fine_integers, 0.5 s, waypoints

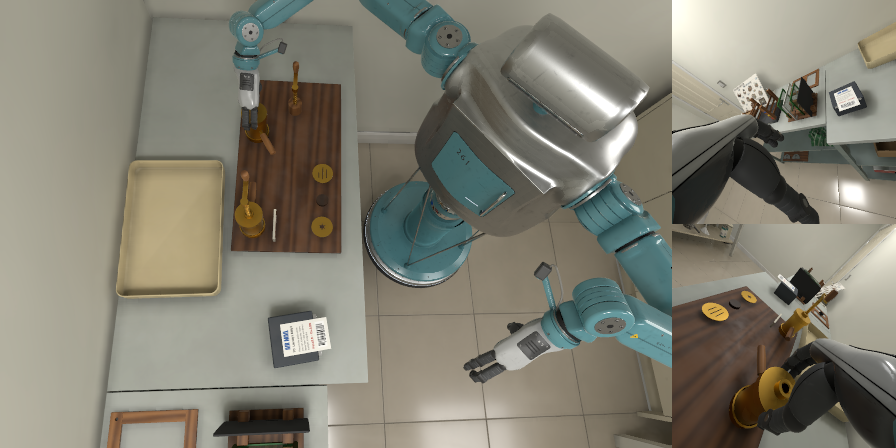R 420 -509 117, 0 -1 -100, 71 70 -1, 61, tips 16 8 125, 21 84 125, 4 84 125. L 440 280 337, 0 0 -100, -100 0 0, 96, tips 15 12 123, 21 -106 124, 4 -106 125. Base. Camera 725 49 1142, -25 -17 -95, -76 65 9
41974,-50936,11741,12098,28989,-146,6116,1601,801,12468,2112,8440,12529,396,8394,12495,44015,27952,33718,22214,-22189,16,9600,1516,1199,12309,2119,-10566,12424,411,-10619,12530,0,0,0

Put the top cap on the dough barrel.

42010,-50772,11233,22310,22201,-120,4608,1770,4468,11750,2027,6158,12160,451,7140,12309,44114,27895,33726,22220,-22194,1,9600,1516,1199,12309,2119,-10566,12424,411,-10619,12530,3,0,0
